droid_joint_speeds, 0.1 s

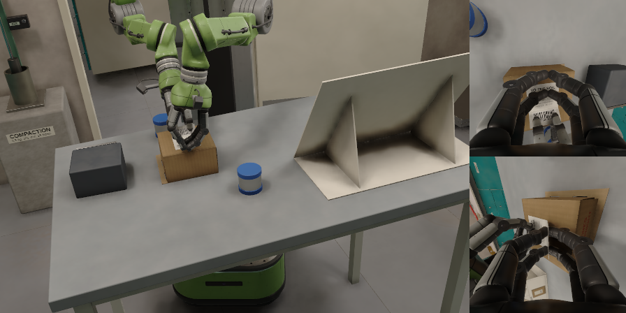R joints -32 -33 25 106 152 66 -2, 438 -19 94, 65 23 -73, -69 -24 -68, 0, tips 19 -4 145, 18 5 145, -18 5 146, -18 -4 145. L joints -20 -6 39 70 152 110 -87, 512 1 93, 18 -21 -96, 27 -93 25, 0, tips 19 7 146, 18 -6 146, -18 -5 146, -18 7 146. Torso joints 847. Base. Camera 1475 223 635, -85 -10 -52, -7 99 -8

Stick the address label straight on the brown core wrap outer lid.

[0.01, 0.01, 0.00, -0.01, 0.01, 0.00, -0.02, 1.00, 0.000, 0.000, 0.000, 0.000, 0.000, 0.000, 0.000, 0.000, 0.000, 0.000, 0.000, 0.000, 0.01, 0.06, -0.09, -0.06, 0.06, -0.12, 0.04, 1.00, 0.000, 0.000, 0.000, 0.000, 0.000, 0.000, 0.000, 0.000, 0.000, 0.000, 0.000, 0.000, -0.001, 0.000, 0.000, 0.00]
